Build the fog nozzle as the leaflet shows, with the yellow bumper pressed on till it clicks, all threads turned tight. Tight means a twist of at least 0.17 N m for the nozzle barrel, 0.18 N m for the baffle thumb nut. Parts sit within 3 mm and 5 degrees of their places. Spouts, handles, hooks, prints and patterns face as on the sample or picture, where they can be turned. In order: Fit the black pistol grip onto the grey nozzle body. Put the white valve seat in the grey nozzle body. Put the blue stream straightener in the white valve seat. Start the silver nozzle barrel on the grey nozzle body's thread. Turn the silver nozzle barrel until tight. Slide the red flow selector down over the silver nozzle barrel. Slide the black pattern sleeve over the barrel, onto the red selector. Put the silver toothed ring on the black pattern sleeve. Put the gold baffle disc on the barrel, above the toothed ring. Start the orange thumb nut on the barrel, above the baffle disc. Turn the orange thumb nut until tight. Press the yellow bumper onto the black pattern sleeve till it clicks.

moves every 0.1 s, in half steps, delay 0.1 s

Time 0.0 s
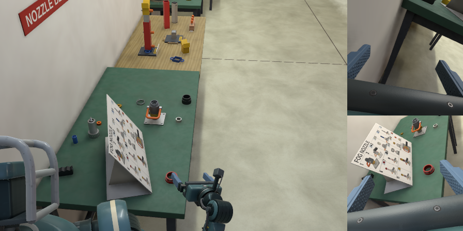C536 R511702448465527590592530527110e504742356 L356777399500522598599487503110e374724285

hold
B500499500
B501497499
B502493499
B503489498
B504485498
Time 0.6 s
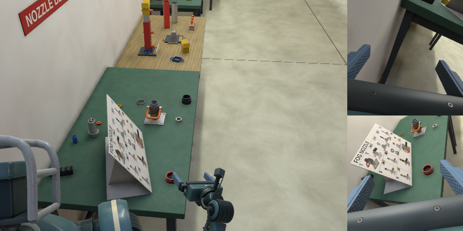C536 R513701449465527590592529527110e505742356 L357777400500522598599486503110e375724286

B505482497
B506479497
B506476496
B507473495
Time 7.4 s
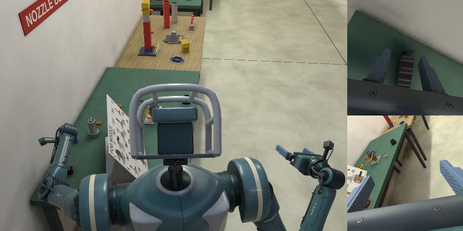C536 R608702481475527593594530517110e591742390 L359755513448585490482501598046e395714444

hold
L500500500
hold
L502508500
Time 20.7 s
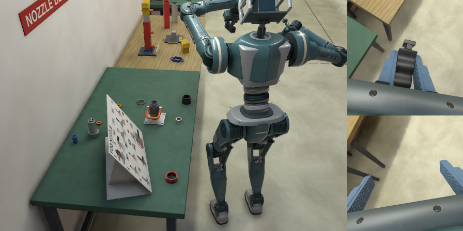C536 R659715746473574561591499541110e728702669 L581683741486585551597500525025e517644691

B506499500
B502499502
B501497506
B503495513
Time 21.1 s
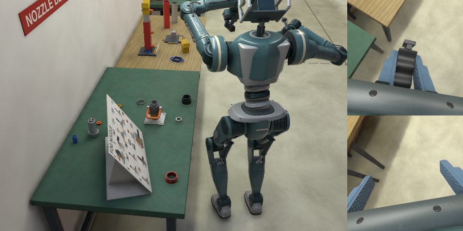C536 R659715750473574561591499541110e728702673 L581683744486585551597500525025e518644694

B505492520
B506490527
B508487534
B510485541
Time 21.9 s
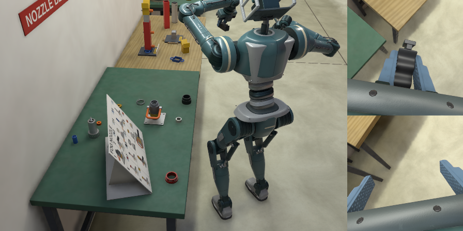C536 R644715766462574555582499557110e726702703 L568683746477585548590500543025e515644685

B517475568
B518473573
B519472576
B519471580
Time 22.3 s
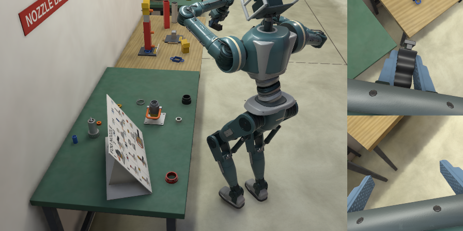C536 R625715779452574547569499572110e718702734 L554683745468585542580500559025e514644675

B520470583
B521469586
B522468588
B522468587
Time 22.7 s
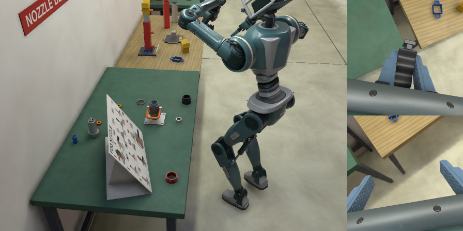C536 R598715790442574534550499587110e699702768 L538683740459585534564500577025e516644663

B522468588
B522468588
B522468588
B521469586
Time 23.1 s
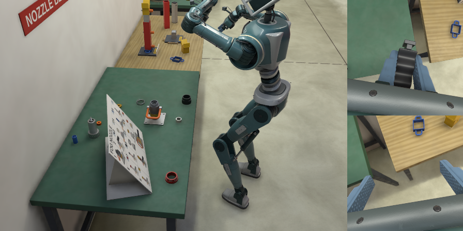C536 R568715795435574518526499596110e671702799 L522683732452585522542500591025e520644651

B521469586
B520470582
B520471580
B519473577
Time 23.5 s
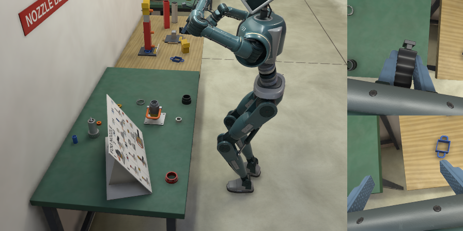C536 R538715792433574502502499600110e638702822 L509683719448585510519500598025e528644640

B518474573
B516475567
B515476563
B513479557
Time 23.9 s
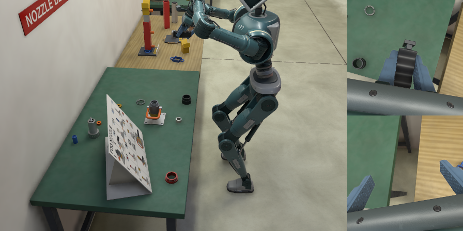C536 R514715784434574487481499598110e605702834 L501683706447585498498500600025e536644633

B512481553
B511483546
B510485540
B508487533
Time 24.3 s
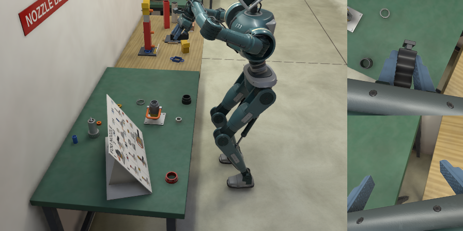C536 R498715774437574477466499594110e580702838 L497683696448585490482500598025e543644629

B506490527
B504493520
B503496513
hold
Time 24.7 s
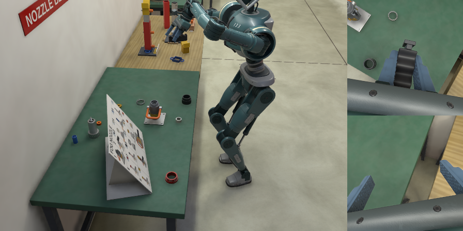C536 R489715768439574472458499591110e565702839 L495683690449585486474500596025e547644627

hold
hold
hold
hold
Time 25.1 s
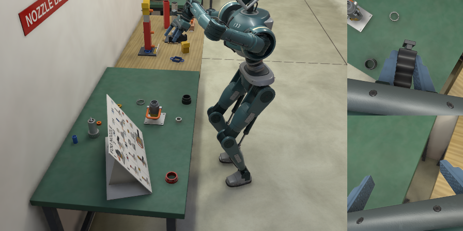C536 R489715768439574472457499590110e565702839 L495683690449585485473500596025e547644627

L495512488500492500500
L489524473500484500500
L480540457500476500500
L474550445500468500500
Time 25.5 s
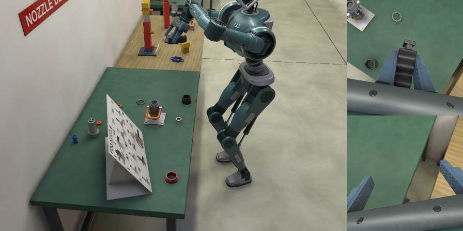C536 R489715768439574472457499590110e565702839 L494686687450585483468500595025e547645627

L473558437500462500500
L473558437500462500500
L473558437500462500500
L473558437500462502500
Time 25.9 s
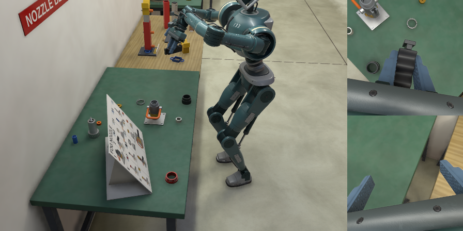C536 R489715768439574472457499590110e565702839 L489697675456585471446500584025e546651624

L473558437500462502500
L473558439498462500500
L475556439500462500500e492528500
L475558441500464500500e494526500
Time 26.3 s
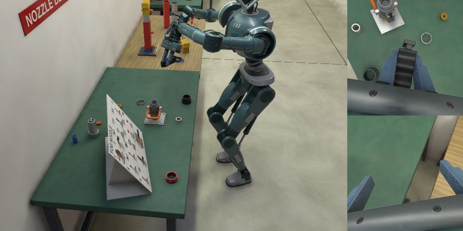C536 R489715768439574472457499590110e565702839 L483709661466585460424500566025e544658622

L475558439500464500500
L473558439500462500500
L473558439500462500500
L475558441500462502500
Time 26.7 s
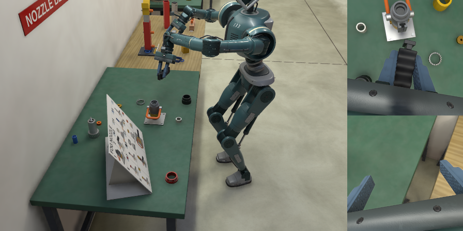C536 R489715768439574472457499590110e565702839 L478722648478585452410500543025e543665622

L477558443498464502500
L476554447500466500500
L482540459500474500500
L487526471500482502500
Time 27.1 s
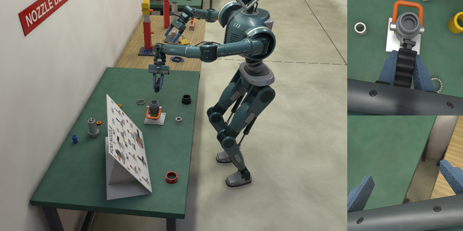C536 R489715768439574472457499590110e565702839 L473734636491585448402500518025e540673625

L495512488500492502500
hold
L500500500
hold
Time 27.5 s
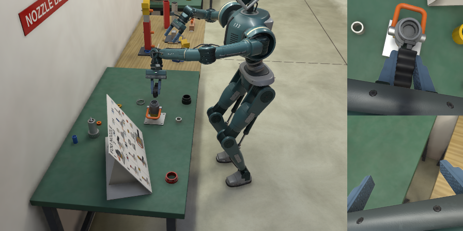C536 R489715768439574472457499590110e565702839 L472737632495585447400500509025e539676627

L500502500
L500514500
L500526500
L500532500
L498528500
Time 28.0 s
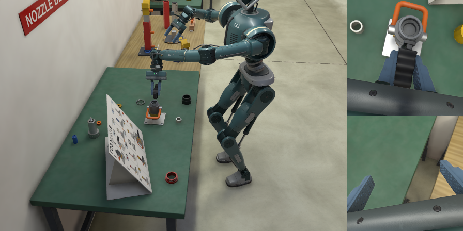C536 R489715768439574472457499590110e565702839 L472740632495585447400500509025e539677627

L500518500
hold
hold
hold
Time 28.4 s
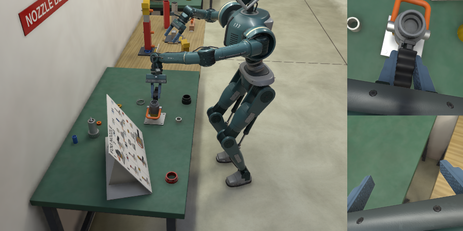C536 R489715768439574472457499590110e565702839 L472744632495585447400500509025e539680628

hold
L502500498
hold
L500502498
L500504500
L500508500
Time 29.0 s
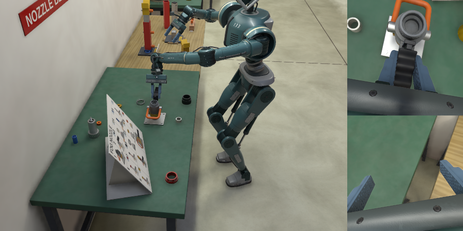C536 R489715768439574472457499590110e565702839 L472744632495585447400500509025e539680627

L500512500
L500518500e500500504
L500520500502500500500e500502502
L500520500
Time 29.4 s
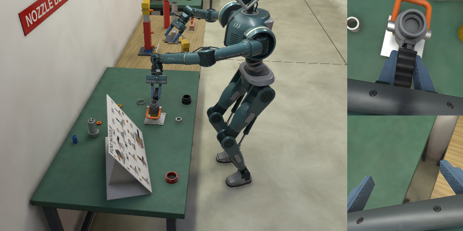C536 R489715768439574472457499590110e565702839 L472745632494584447400499509025e539680628

hold
hold
hold
L500526500504500498500
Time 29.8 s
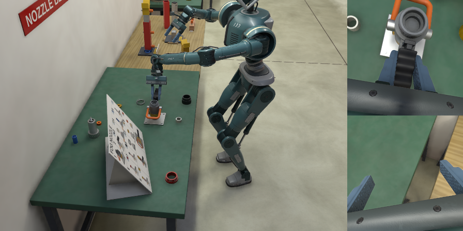C536 R489715768439574472457499590110e565702839 L472746632494584447400499509025e539680629

L500538502506500498500
L500546502
L500546502508500500500
L500548502
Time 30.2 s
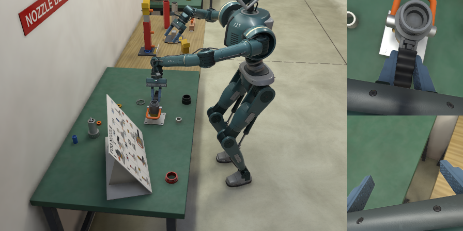C536 R489715768439574472457499590110e565702839 L472751632495585448400499509025e539682629

L500548502508502498500
L500550502508502498500
L500558502510502498500
L500560502
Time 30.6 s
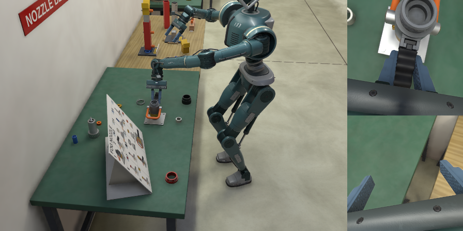C536 R490714768439574471457499590110e565702839 L472753632494586449400498508025e539685630

L500558502
L500542502504502498500
L500524500500502498500
L498512500496502498500
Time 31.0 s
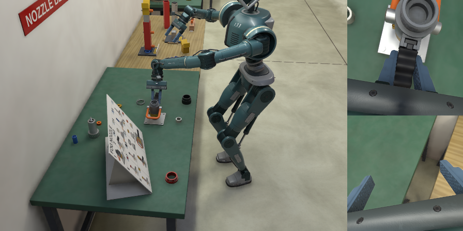C536 R490715768439574471457499590110e565702839 L472754632494586449400498508025e539685630

L498502498492502498500
L498500498
L498500500494500500500
hold
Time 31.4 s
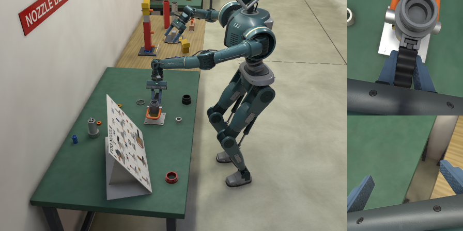C536 R489715768439574472457499590110e565702839 L472754632494585448400499510025e539685629

hold
L498500500494500500513
hold
L498500500496498500500
hold
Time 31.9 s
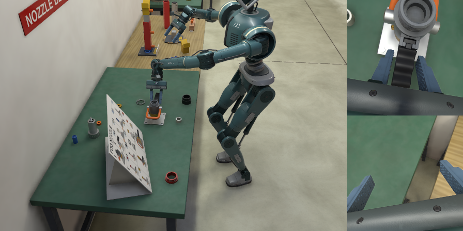C536 R489715768439574472457499590110e565702839 L471754632494585447400499510038e539685630

hold
hold
L502480500
L502454500e500468490
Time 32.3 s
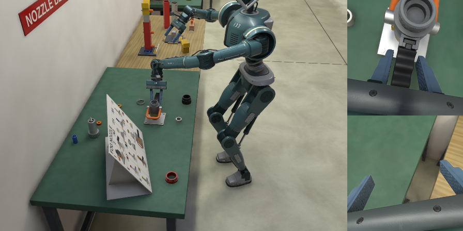C536 R489715768439574472457499590110e565702839 L471754632495584446400499509038e539685630

L500422498500502502500
L502408496500506500514
L509414486498516500500
L519432473496528500500
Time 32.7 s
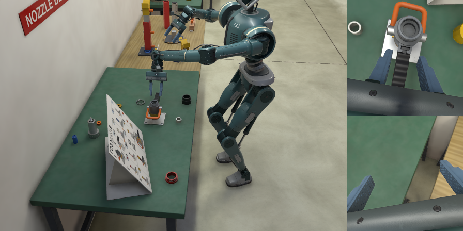C536 R489715768439574472457499590110e565702839 L472738631493584447401499512046e540677627

L526450467494536502500
L530458465494538502500
L540464466496538500500e555464428
L550468466498538500500
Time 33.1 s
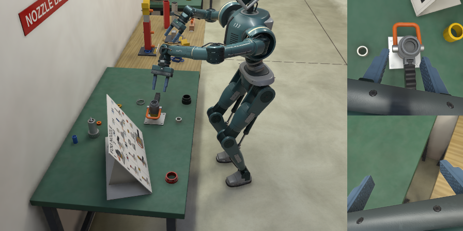C536 R489715768439574472457499590110e565702839 L477727625478582447407499537052e548668613

L557492469498538500500
L557520471498538500500
L551550476496538502500
L543568480496538502500
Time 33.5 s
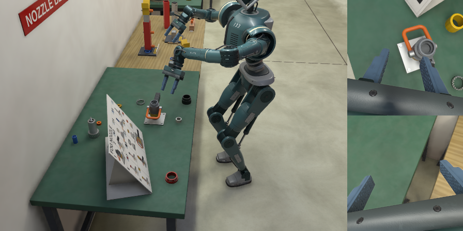C536 R489715768439574472457499590110e565702839 L489727619463581454421499561052e562665598

L539582482498536502500
L535588482498536504500
L535592484498536506500e549534470
L531586485498534504500
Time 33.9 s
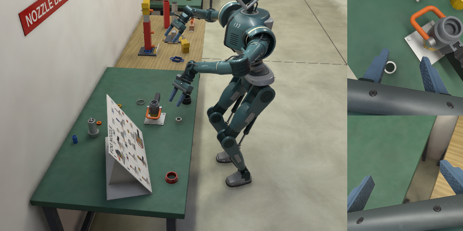C536 R489715768439574472457499590110e565702839 L497744615450578463440500580052e574672589

L522568491498528504500
L516548493498520502500
L508524496
L502508498
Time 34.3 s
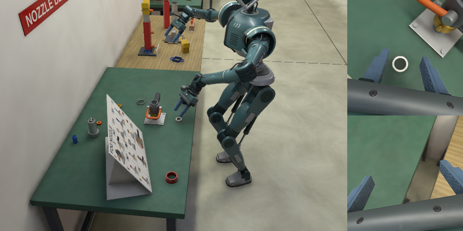C536 R489715768439574472457499590110e565702839 L502757613443577471456500590052e581678585

hold
hold
L498512498
L498524498
L500532500
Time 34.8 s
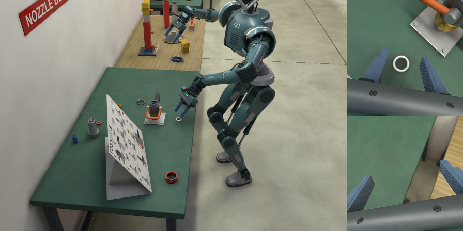C536 R489715768439574472457499590110e565702839 L502758613443577471455500589052e581679585

L500532500
L500528498
L500522500
L500510500
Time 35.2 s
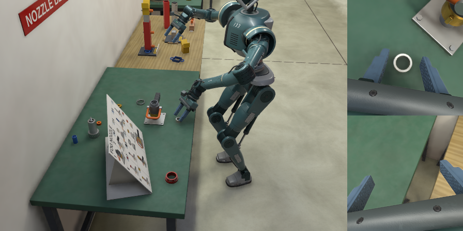C536 R489715768439574472457499590110e565702839 L501765613443577471455501590052e579682586

hold
hold
L500500500500500500460
L500500500500500500460
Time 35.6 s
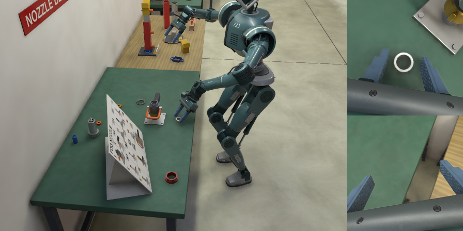C536 R489715768439574472457499590110e565702839 L501766613443577471455500590052e579682587

L500500500500500500460
L500500500500500500462
hold
hold
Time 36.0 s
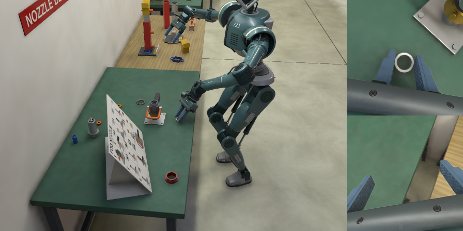C536 R489715768439574472457499590110e565702839 L501766613443577471455500590031e579682587

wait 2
L500478500
L496454502
L484426503502502498500
L472412507502504496500
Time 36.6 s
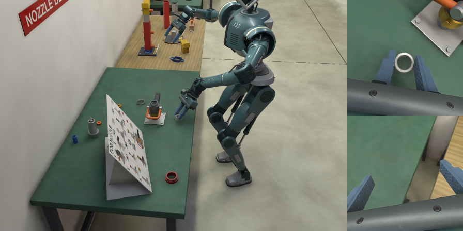C536 R489715768439574472457499590110e565702839 L501760613443577471456500590031e580680586

L456406510502506494500e490448506
L443410515502506492500
L431416517502508492500
L423430517502510496500
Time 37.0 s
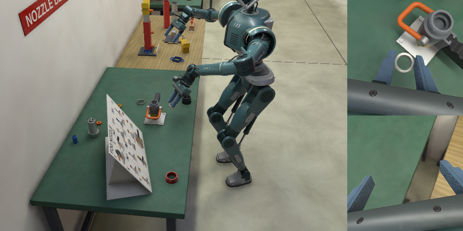C536 R489715768439574472457499590110e565702839 L491741615445580475459500591031e578671587

L411452516500516502500
L407480516498518508500
L421502510498516510500
L448512506498512510500
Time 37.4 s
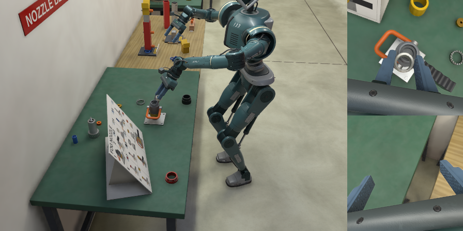C536 R489715768439574472457499590110e565702839 L473733618441579481469500595031e569667593

L474510501
hold
hold
L500500500500502500500
hold
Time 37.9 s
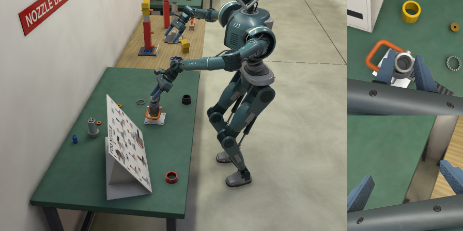C536 R489715768439574472457499590110e565702839 L468734618438577483473500596031e565669595

L500500500500500500500
hold
hold
L502508498
L504514496
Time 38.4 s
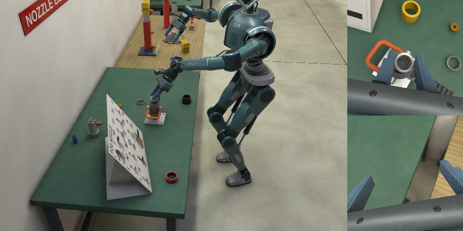C536 R489715768439574472457499590110e565702839 L468734618438577483474500596031e565669595

L504514496
L502510498
L500510500
L500510500
